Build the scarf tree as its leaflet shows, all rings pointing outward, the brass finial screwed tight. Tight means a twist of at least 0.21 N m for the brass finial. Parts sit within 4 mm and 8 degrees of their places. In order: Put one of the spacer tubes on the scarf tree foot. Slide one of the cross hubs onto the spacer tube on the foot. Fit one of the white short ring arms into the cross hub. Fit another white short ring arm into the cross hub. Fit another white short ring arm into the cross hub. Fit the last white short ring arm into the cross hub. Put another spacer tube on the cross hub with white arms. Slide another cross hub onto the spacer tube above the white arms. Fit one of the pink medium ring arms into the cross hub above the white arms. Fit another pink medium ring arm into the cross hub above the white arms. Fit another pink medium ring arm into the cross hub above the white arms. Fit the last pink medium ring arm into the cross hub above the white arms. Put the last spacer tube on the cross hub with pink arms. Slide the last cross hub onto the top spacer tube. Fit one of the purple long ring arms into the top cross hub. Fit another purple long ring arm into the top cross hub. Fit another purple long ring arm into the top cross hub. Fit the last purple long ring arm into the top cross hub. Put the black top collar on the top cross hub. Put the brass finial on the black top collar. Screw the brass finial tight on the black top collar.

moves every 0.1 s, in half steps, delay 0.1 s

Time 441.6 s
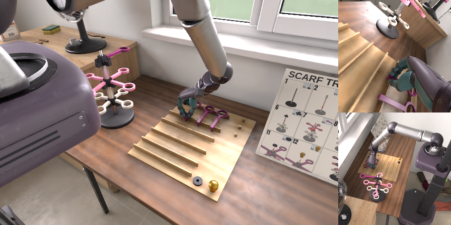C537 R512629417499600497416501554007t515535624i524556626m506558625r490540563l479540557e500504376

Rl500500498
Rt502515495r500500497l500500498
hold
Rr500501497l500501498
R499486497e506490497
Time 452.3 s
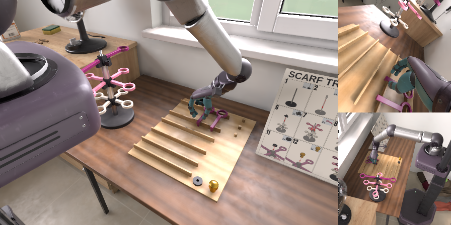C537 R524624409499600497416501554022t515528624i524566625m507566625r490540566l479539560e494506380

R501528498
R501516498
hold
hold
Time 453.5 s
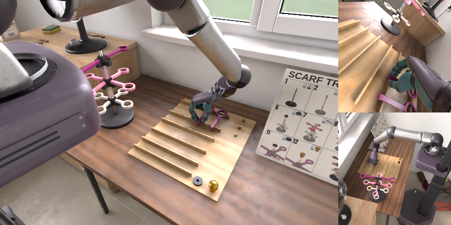C537 R525629409499600496416501554014t515531625i524561625m507561625r490540566l479539560e495511379

Rt500506500i500495500m500495500
Rt500502500i500494500m500499500
Rt500507498i499497499m500498499l500500499
Rt501513496i499496498m499495498r500500498l500500498
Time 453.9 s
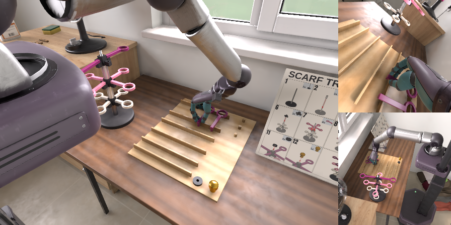C537 R525628409499600496416501554009t515533626i524557626m507557626r490540566l479539560e495511379

Rt502518494i498494497m499493497r500500497l501500497
hold
Ri499492497m500492496r500500497l501501497
Rr500500497
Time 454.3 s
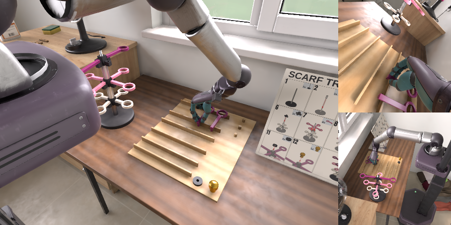C537 R525629409499600496416501554007t515535625i523557626m506557625r490540563l479539557e495511379

Rl501500498
Rr500500497l500500498
hold
R499488497r500501497l500500498
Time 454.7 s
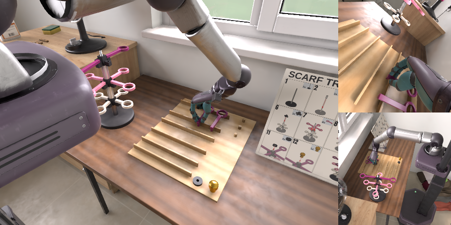C537 R524629409499600496416501554007t515535625i524556625m507557625r490540560l479540554e495511379

R497466496
R487438500503494499500r500501498l500501498
R465410502505488496500
R439392504505478494500
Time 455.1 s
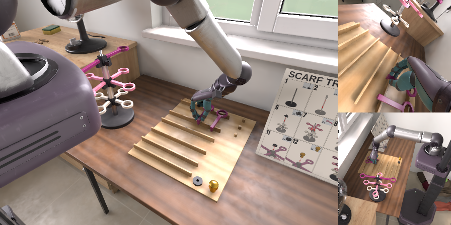C537 R524624409499600497416501554007t515535625i524556625m507557625r490541558l479540552e494507380

R413378507507470490500r500501499l500501499
R396374509509464491500
R386372511508458493500
R383374514507454495500r499502499
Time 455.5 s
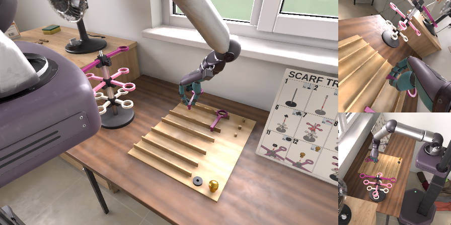C537 R512605410504600501409503541007t515535625i524556625m507557625r490541556l478541551e483485386

R381378517505450498500
R380382523504446500500
R378386527501440503500
R374392534496434503500
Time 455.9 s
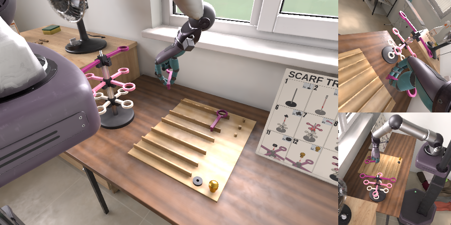C537 R492585414505600507401504514007t515535625i524556625m507557625r490543556l478542551e465466386

R372398539492426503500
R367406548489420503500
R364414554485414503500
R359422555481412502500
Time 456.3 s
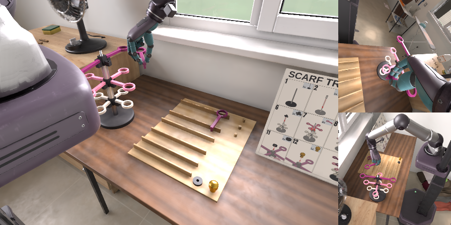C537 R470567421501600506404503473007t515535625i524556625m507557625r490543556l478542551e448456384

R355432553482412500500
R351448544487418495500
R347472534494426495500
R363500517500438496500
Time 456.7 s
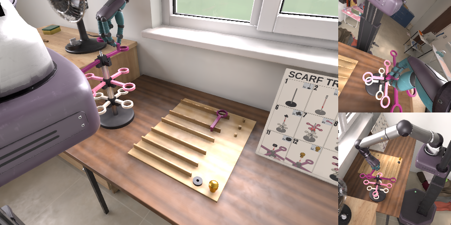C537 R446556430501600496429498429007t515535625i524556625m507557625r490543556l478542551e434458385

R393530503505454498500
R437548492506470501500e463520501
R480552487e487518507
R504540488502494501500
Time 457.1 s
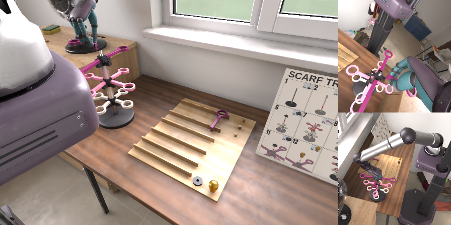C537 R427558432504600498454500411007t515535625i524556625m507557625r490543556l478542551e421462385

Rt503517494i498492497
R505506494
hold
R500498496
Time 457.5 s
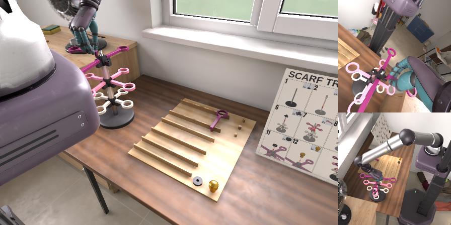C537 R427564431504600499457500410007t516535625i524556625m507557625r490543556l478542551e421464386

hold
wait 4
R500500496501500503500
R502502496500502504500
R502504496
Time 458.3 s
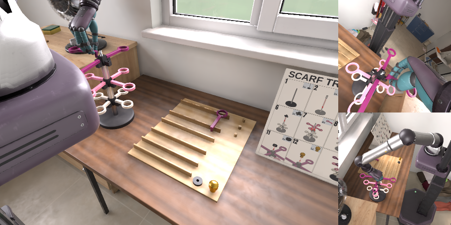C537 R427564431503600499457500410007t516535625i524556625m507557625r490543556l478542551e421464386

hold
R499504497
R499504497
R499508497
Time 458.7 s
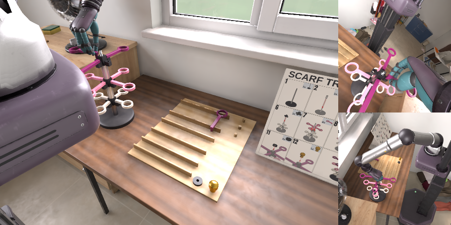C537 R427565431502600499456500410007t516535625i524556625m507557625r490543556l478542551e422464387

R499510497
R499514497
R499514497
R499516497
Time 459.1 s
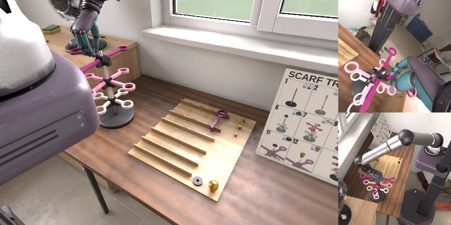C537 R427567431502600499456499410007t516535625i524556625m507557625r490543556l478542551e422465387

R501514498500502500500
R502510496
hold
R500500496
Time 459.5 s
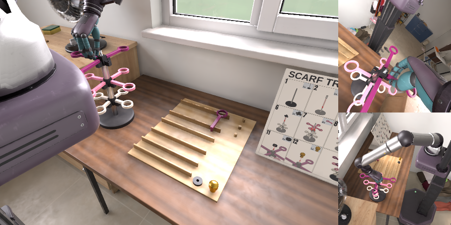C537 R427569431502600498455499411007t516535625i524556625m507557625r490543556l478542551e422467388

hold
hold
R499498497t501508498i499496499m499496499
Rt500501500i500500501m500499500
R499496497t500498500i500502500m500502500
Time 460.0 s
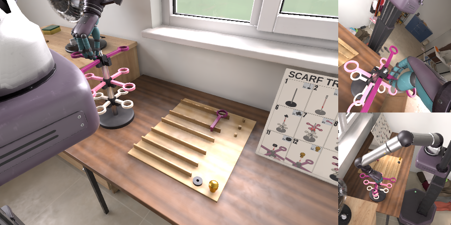C537 R427569431502600498455499411007t516534625i524556626m507557625r490543556l478542551e422467388

Rt500496500i500504500m500504500
R500496496t500493499i501511500m500508499r500499502l500499501
R500492496i500508499r501497503l501497503
R496474498t500497500r500498506l501498505
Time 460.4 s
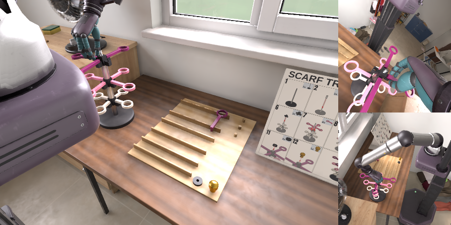C537 R427569431502600498455499411016t515530625i525561626m507561625r490543556l478541551e422467388

R496452500i499500499m499501500r500499504
R521434495496506498500t500501500r500500503
R556430484493512496500r500501504l500501503
R605456467496522495500t500501500
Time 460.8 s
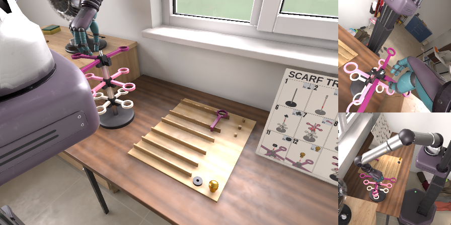C537 R427563431502600498455499411023t515527625i524566625m506565625r490541561l479539556e422464386

R640488455499530497500r500500502l500500502
R660522448507536499500r500500502l500500501
R664538445511538501500r500499501
R661550446517540502500l501500501
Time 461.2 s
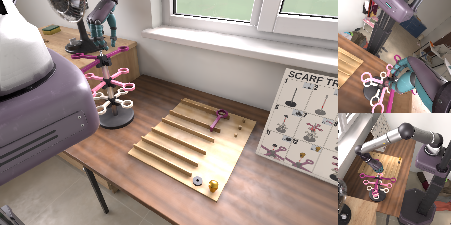C537 R448559425503600497441499419022t515528625i524566625m506565625r490541565l478540558e431458385

R659556445520540501500r500499501
R658564447519544498500
R656568448517550498500l500499501e606524503
R651576452513556496500e615540503
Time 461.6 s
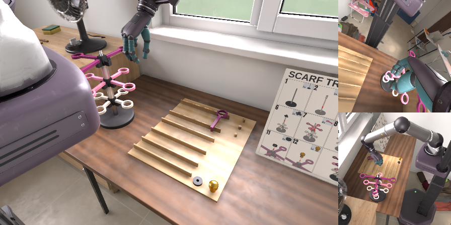C537 R475568417502600506424506435022t515528625i524566625m506565625r490540566l479540559e447458386

R647582455509562496500
R643590459504570497500
R639596462500578500500
R634604463494588503500
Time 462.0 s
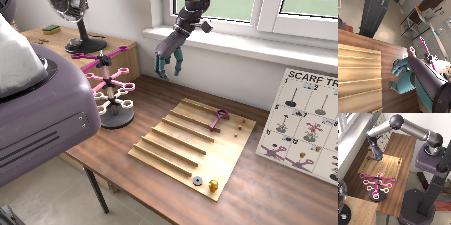C537 R500582410507599510406510466022t515528625i524566625m506565625r490540566l479539560e466467386

R630608466491592509500
R622610469489594512500
R613608473493590514500
R591606477494576512500
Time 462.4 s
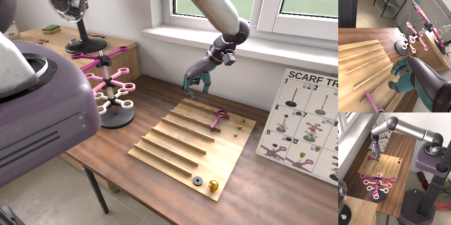C537 R523600404506600501402506517022t515528625i524566625m506565625r490540566l479539560e488485383

R566604482497556510500
R537590490500534504500
R518572496
R504542500501506498500
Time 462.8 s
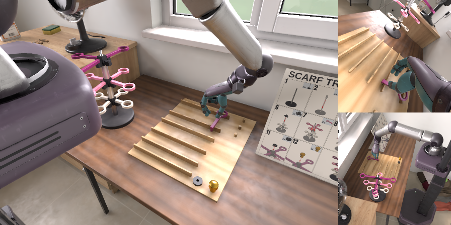C537 R535618401499600496415501552022t515528625i524566625m506565625r490540566l479539560e501504375

hold
hold
hold
hold
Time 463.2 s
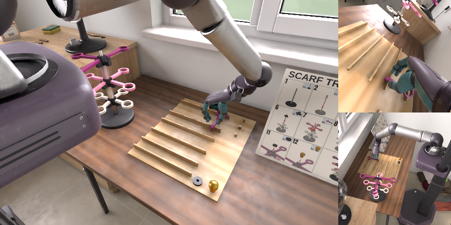C537 R536623401499600496416501554022t515528625i524566625m506565625r490540566l479539560e502509373

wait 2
R501512498
R503524499
R501532498
R501528498
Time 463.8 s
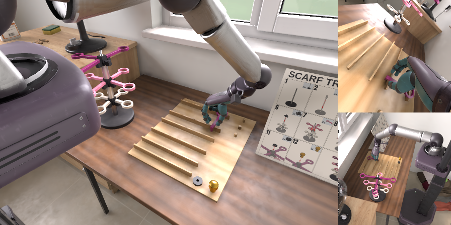C537 R536626401499600496416501554022t515528625i524566625m506565625r490540566l479539560e503511373

hold
hold
R498500499
hold
hold
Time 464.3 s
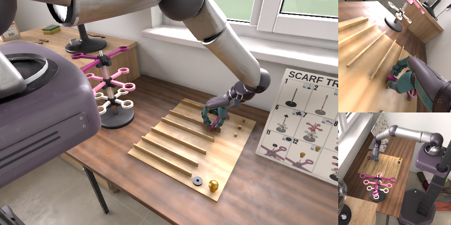C537 R537629401499600496416501554022t515528625i524566625m506565625r490540566l479539560e503515372

hold
Rt499506499i500496500m500496500
Rt499506500
hold
Rt500504500i500496500m500496500
Rt500505500m500496501
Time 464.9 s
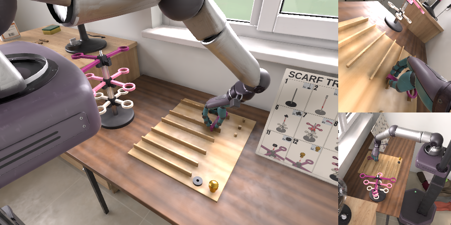C537 R536629401499600496416501554014t515532625i524562625m506561625r490540566l479539560e503515372

Rt500506499i500496500m500496500
Rt500502499i500496500
Rt500503499i499500500m500499499
Rt501508497i499498499m500497498r500500499l500500499
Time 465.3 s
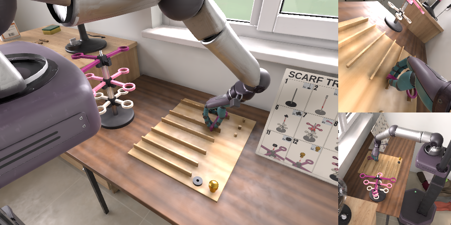C537 R536629401499600497416501554009t515534625i524559625m506559626r490540566l479539560e503515372

Rt502514496i499496498m500494498r500500497l501500497
Rt502517495i499494498m500493497
Rt501515495r500500497l501501497
Rr500500497l501501497
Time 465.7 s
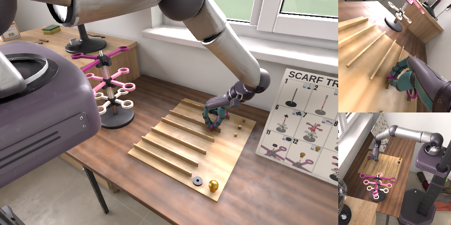C537 R536629401499600497416501554007t515536624i524559625m506558625r490540564l479539558e503515372

Ri499493498m499493497r500500497
Rr500500497l500500498
Rr500500497l500500498
R501496498
